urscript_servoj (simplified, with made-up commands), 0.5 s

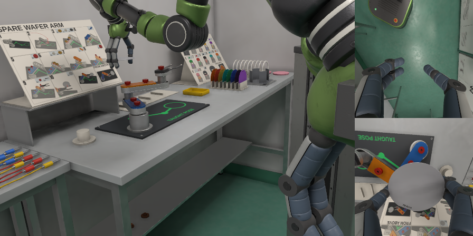R joints 50 14 103 -40 -104 -114, 325 -616 246, 0 0 -100, 65 76 0, 83, tips 0 -49 145, 12 52 146, -12 51 146. L joints 40 -14 132 -38 -100 -121, 260 462 229, 0 0 -100, -37 93 0, 40, tips 0 29 145, 12 -28 146, -12 -28 147. Torso joints 816. Base. Camera 430 624 403, -22 -93 -30, -97 25 -6
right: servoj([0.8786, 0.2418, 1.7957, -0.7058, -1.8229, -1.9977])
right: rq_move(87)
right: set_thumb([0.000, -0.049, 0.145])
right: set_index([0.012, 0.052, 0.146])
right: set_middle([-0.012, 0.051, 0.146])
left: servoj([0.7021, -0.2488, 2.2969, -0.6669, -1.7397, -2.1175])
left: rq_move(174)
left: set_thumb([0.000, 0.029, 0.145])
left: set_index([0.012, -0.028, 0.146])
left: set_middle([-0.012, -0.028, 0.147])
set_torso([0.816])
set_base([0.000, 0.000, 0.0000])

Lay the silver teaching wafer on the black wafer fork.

right: servoj([0.8798, 0.2431, 1.7934, -0.7041, -1.8222, -1.9979])
right: rq_move(117)
right: set_thumb([0.000, -0.045, 0.145])
right: set_index([0.012, 0.049, 0.147])
right: set_middle([-0.012, 0.049, 0.146])
left: servoj([0.6997, -0.2500, 2.2982, -0.6686, -1.7400, -2.1157])
left: set_thumb([0.000, 0.030, 0.145])
set_base([0.010, 0.024, 0.0126])
